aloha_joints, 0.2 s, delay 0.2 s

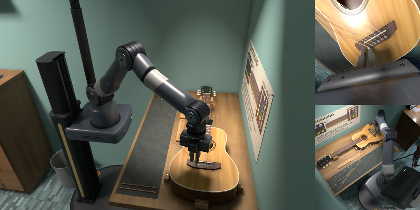R joints 30 51 57 0 72 -106, 556 -288 125, 0 1 -100, 97 -25 0, 9. Torso joints 527. Base. Camera 569 -975 816, -18 82 -54, 98 19 -4
[0.530, 0.892, 1.003, 0.009, 1.249, -1.854, 0.08, 0.527, 0.000, 0.000, 0.000]

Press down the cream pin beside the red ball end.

[0.534, 0.901, 1.014, 0.008, 1.231, -2.019, 0.09, 0.527, 0.000, 0.000, 0.000]
